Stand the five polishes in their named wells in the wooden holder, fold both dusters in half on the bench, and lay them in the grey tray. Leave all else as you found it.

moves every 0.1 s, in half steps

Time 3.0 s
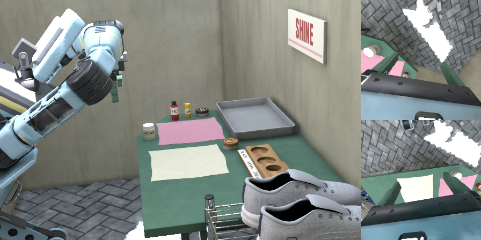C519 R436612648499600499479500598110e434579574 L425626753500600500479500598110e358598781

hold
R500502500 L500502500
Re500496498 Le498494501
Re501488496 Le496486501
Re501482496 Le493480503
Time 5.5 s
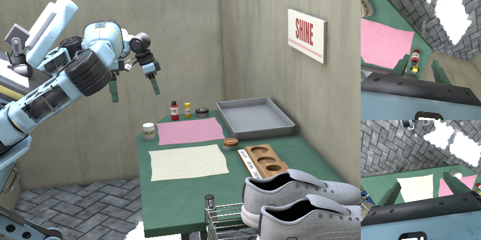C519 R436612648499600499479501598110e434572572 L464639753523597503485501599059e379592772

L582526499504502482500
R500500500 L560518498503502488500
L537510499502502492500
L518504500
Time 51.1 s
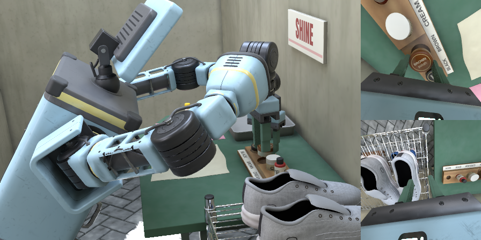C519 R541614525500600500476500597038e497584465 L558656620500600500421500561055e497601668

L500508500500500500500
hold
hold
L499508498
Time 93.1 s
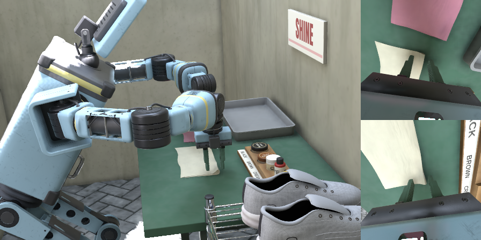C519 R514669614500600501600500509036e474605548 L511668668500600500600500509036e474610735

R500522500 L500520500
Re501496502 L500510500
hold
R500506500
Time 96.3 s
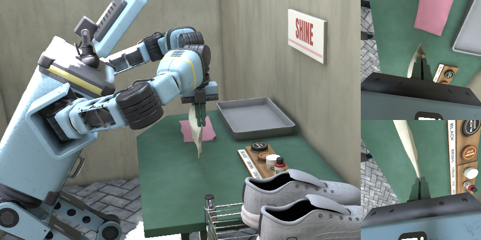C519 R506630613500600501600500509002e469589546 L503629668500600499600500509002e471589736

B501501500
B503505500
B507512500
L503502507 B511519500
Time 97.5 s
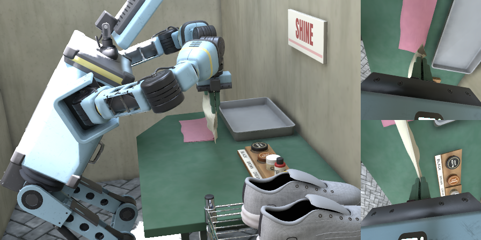C519 R520630644500600501600500509002e482589577 L516629699500600499600500509002e483589767

B513522501
B510516500
B506510500
hold
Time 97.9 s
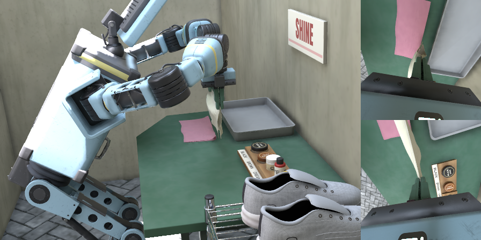C519 R523630652500600501600500509002e486589585 L520629707500600499600500510002e486589776

hold
hold
hold
hold
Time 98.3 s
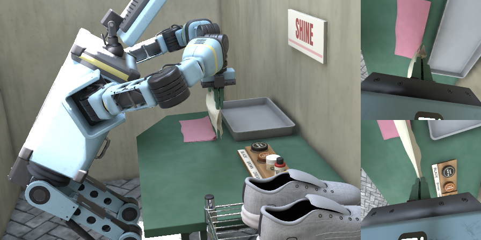C519 R523630652500600501600500509002e486589585 L519629707500600499600500510002e486589775

hold
hold
R500500500500500500500 L500500500500500500500
hold
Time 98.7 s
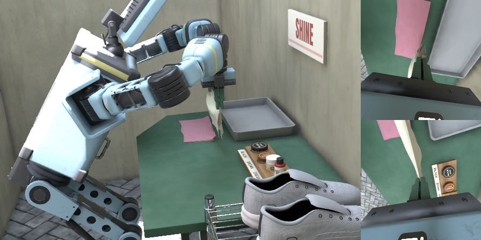C519 R523630652500600501600500509002e486589585 L519629707500600499600500509002e486589776

hold
hold
hold
hold
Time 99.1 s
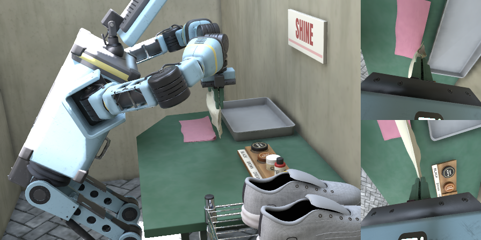C519 R523630653500600502600500509002e486589585 L519629707500600499600500509002e486589776

R510502511 L507502514
R518502529499498498500 L517502533500498498500
R534504555499498496500 L531504561501498494500
R547504577500498492500 L540506582502496492500
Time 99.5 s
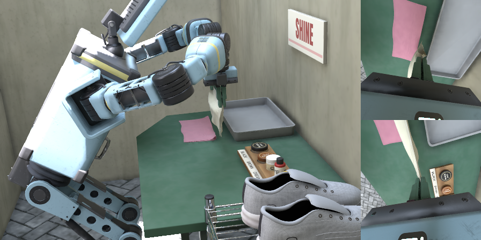C519 R525630657501600501599499510002e490588590 L522629711501600499599499510002e486590780

R553504589500496492500 L547506595502496492500
R556506592500496492500e543488586 L551506598504496493500e482504559
R557510590498496491500 L551510598504496493500e481502555
R556516583498496489500 L548518592502496490500
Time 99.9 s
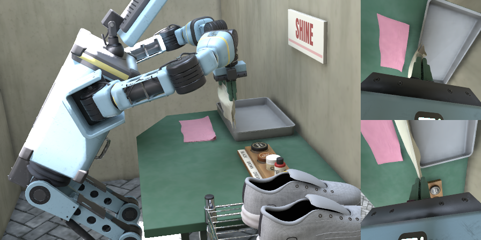C519 R537631678507600502599493513002e499586609 L532630733507600500599493513002e482591793

R545540560500498490500 L540542567502498490500
R537566535500500490500 L533566543504498491500
R536576513500500490500 L534576520504498491500
R540576503500500490500 L540576512502498490500
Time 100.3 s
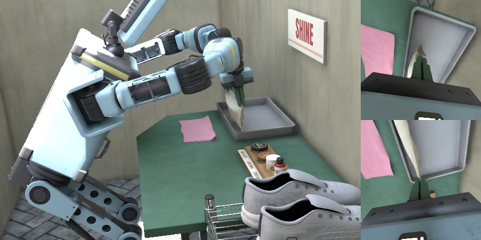C519 R544641688513599502598487514002e503591617 L539640742513599501598487514002e481598799

R549570503500500492500 L547570511502500492500e508532494
R554566505500500492500 L553566512502500492500e512528484
R559560504500500492500 L557558511502500492500e513526478
R561554502 L559554510
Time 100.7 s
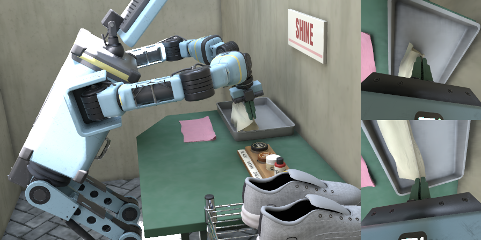C519 R556656690519598504597481514002e506598621 L550655744519598502597481514002e483604796

R561546502499502496500 L561548510503498497500
R563542505 L561542512
R561534504 L559534512
R557528501 L557526511
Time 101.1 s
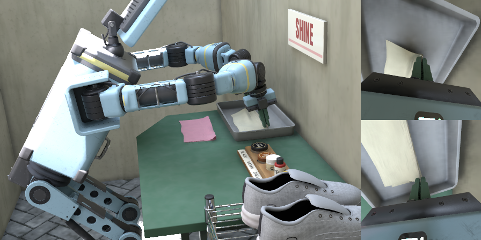C519 R569664692520598504597480514002e508605630 L563663746520598502597480514002e487610787

R549520501 L549518510
R539512501 L539512509
R523506499 L523508507
R509504496
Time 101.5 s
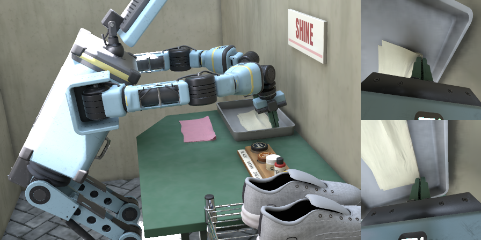C519 R576667693520598504597479514002e508608638 L570666747520598502597480514002e489612778

hold
R501502496498500500500
hold
R503502497498500500534 L501502506500500498534
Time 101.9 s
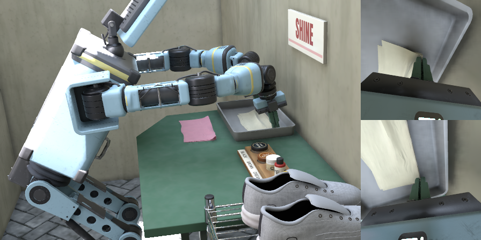C519 R576667693520598504597479514002e508608638 L571666747520598503597480514002e489612778

hold
L501502502
hold
hold
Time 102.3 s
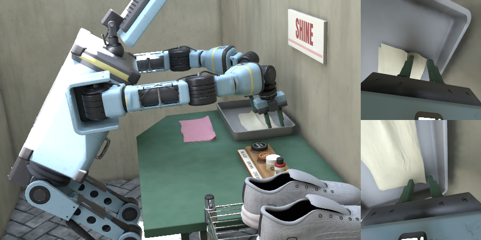C519 R577667692521598503597479514036e508608638 L571666748521598503597479514036e489612779

hold
R500498502 L500498500
R500482500 L500484500
R496464499 L496466499
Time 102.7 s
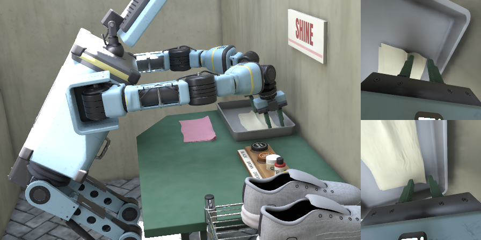C519 R577666692521598503597479514036e508607638 L571665748521598503597479514036e489611778

R476450498500500502500 L478450499501500504500e494466517
R451448499499500506500 L453446497501500506500
R422464498500500508500e491462444 L423462496498500508500
R398486496500500510500e491472436 L396488496498500510500
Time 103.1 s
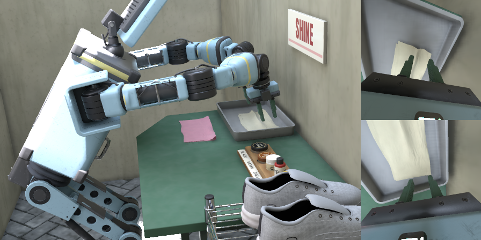C519 R570657692519598503597481514036e507600631 L564656747519598503597481514036e487605787

R384500495499502512500e491484436 L386500496499502512500
R382504495499502514500 L384502493499502514500
R384502495499500514500 L384500493499500514500
R386502496499500514500 L384504493499500514500
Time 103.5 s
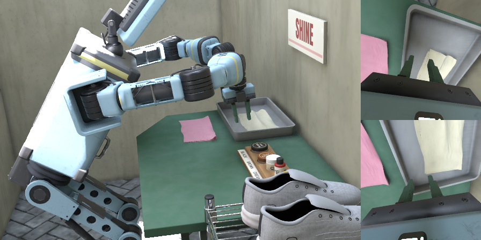C519 R545656690510599502599490513036e505597619 L540655745511599501599489513036e480604802

R388502496499502512500e489490469 L386502494499502514500
R394502495497502512500 L395502493499502512500e476500540
R418502497498500510500 L421502496498500510500e484498525
R447500500501500506500 L449500498498500508500e488494518
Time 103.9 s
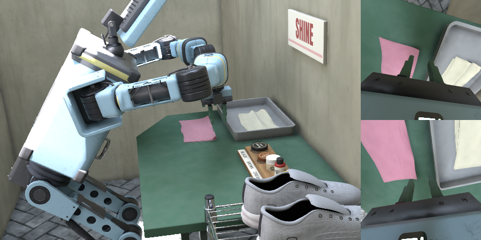C519 R521656689502600500599498513036e503595613 L516655743502600500599498513036e475604810

R475504500 L476502498e497502505
R494502501 L492500498
R498500500500500502500
R500498500
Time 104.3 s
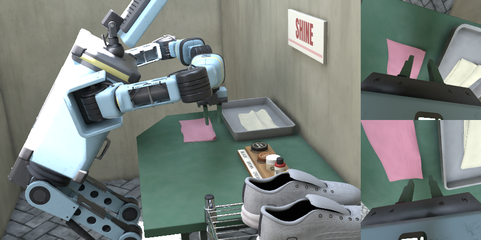C519 R518657688501600501599499513036e503596612 L512656743500600500599500512036e475605811

R500502500 L500502500
R498510500500502500500 L502510499500502500500
R497520497500504500500 L505520495500504500500
R495538495500506500500 L506536493500506500500
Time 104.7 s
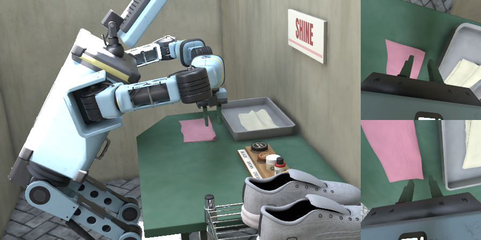C519 R517658688500600500599500511036e503597612 L513658743500600500599500511036e475606810

R493550494500508500500 L506550493500508500500
R495550495 L505552495500506500500
R497544497 L502544499
R500532500500502500500 L500530500e500508498
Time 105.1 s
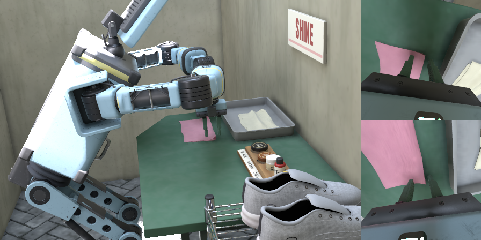C519 R516668687500600500600500508036e504602611 L514667742500600500600500507036e476611809

R500522500 L500520500
R500510500 L500510500
hold
hold
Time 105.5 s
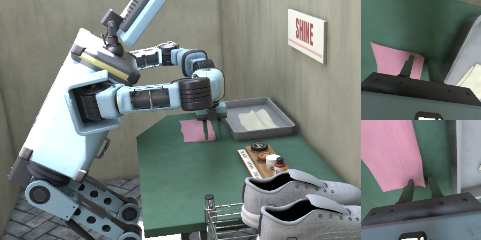C519 R516671687500600500600500507036e504603612 L514670742500600500600500507036e476612809

R490506500500500500464 L490504500500502500464
R482506500 L482504500
R484504498
L498504501
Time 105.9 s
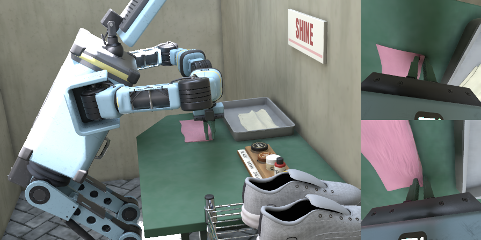C519 R514671687501600500600499506007e504603611 L512670742500600500600500506007e475612810

L500504500
R496508499
hold
hold
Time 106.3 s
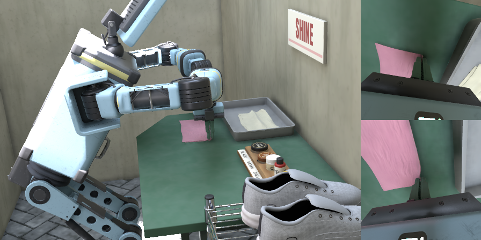C519 R514671687501600501600499506002e504603611 L512670742500600500600500506002e475612810

R494494499 L496488501
R492474498 L494470501
R490438498 L492440500
R488412497e489452493 L489418502
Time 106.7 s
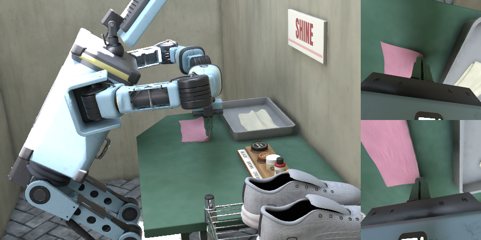C519 R513667687500600500600500507002e503600610 L511666742500600500600500506002e475609810

R486400499e486440497 L487402501
R486398499 L487400503e494446501
R490396500 L491398504e491442496
R499400504 L498402508
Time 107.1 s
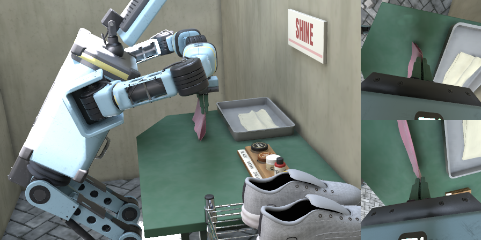C519 R510642687501600501600499507002e500587609 L508642742501600500600500506002e473598811

R526426519499498498500 L522424522500498498500
R558452534499496494500 L548448538501494494500
R580480546500494492500 L572474550502492492500
R591498550500494490500 L584496555502494490500
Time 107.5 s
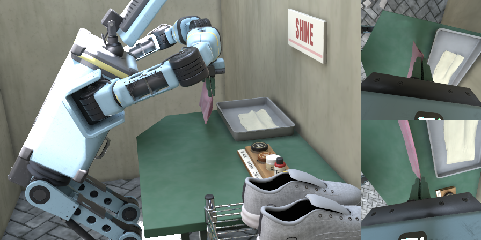C519 R518631692503600501600497509002e501583618 L515630747503600500600497509002e472593811

R595508549500494490500 L586512555503494488500e499508504
R590518546500494490500 L581524550503494488500e499510504
R570542533500496490500 L562546535503494488500e501518504
R551566518499496487500 L542570520502496490500
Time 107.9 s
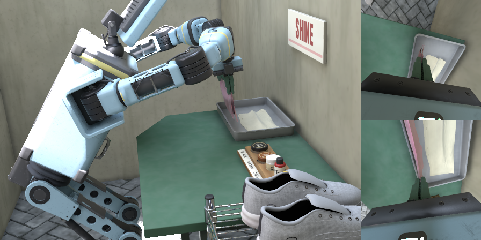C519 R536633703509600502599491513002e504587630 L532633758510599501599490513002e473595811

R541576508500498490500 L537576511502498490500
R542574504500500490500e510530511 L539572507502500492500
R549570503500500492500 L548564507500500492500
R554564505500500492500 L554560507500500492500
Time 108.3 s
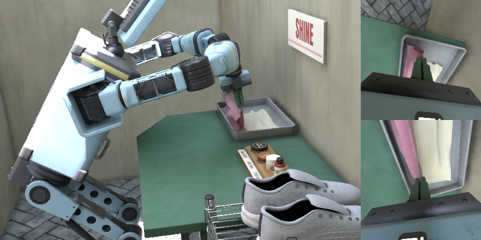C519 R547649706516599503598483514002e506594633 L541649761516599502598483514002e474603811

R558558506500500492500 L556554507502500492500
R561552504 L556550507
R561546504501500496500 L558544508501500496500
R561540504 L558538508
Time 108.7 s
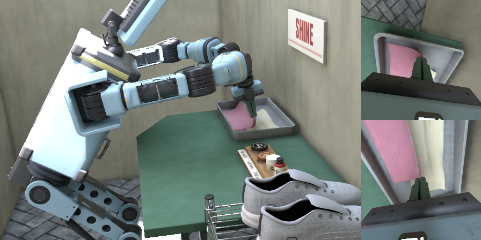C519 R559660708519598504597480514002e508601640 L553659763519598502597481514002e479608805

R561534504 L558532506
R557528503 L556526507
R549520503 L548518505
R537514501 L536512504e512500468
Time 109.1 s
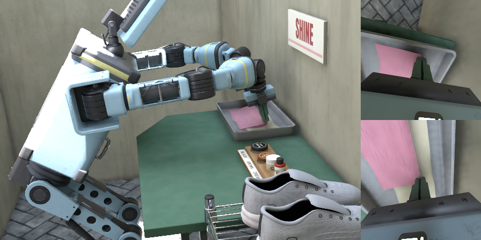C519 R570665709520598504597480514002e507607650 L565665764519598502597480514002e484612796

R521508499 L520506503
hold
hold
hold
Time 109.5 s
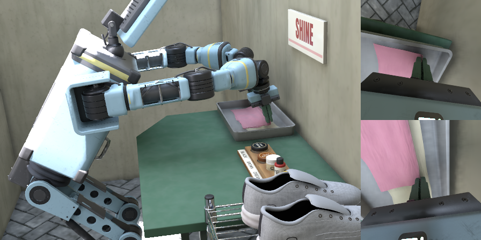C519 R573666709520598504597479514002e507608653 L567665765520598503597480514002e485611793

hold
R502502499498500500534 L500502502500500498534
hold
L500500500500500500500
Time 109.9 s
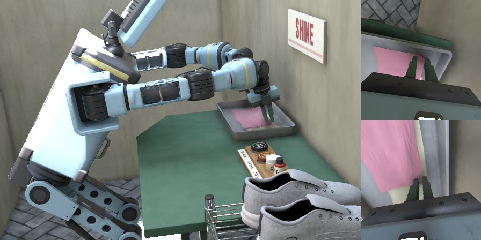C519 R573666709520598503597479514018e507608653 L567665765521598503597479514027e484611794

hold
hold
L500500498
R500494500 L500492498
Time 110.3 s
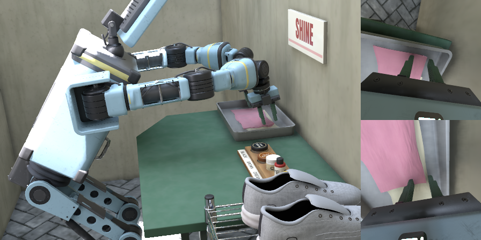C519 R573666709521598503597479514036e507608653 L567665765521598503597479514036e485611793

R500480500 L500480500
R492458498 L494460501
R481436495499500504500 L479438501499500504500
R460428488500500508500 L457430500500500508500
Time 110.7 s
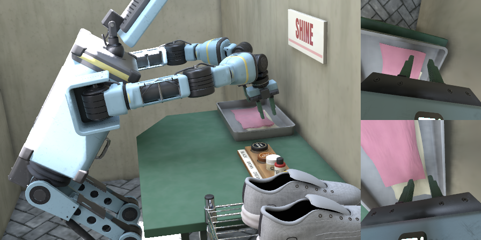C519 R572660709520598503597479514036e507603651 L566659765520598503597480514036e484607795

R434436482499500512500 L432440500499500512500
R417448476499500514500 L415450502499500514500e471472553
R411452477498500516500 L407454503498500516500
R411456475498500518500 L409458503498500518500
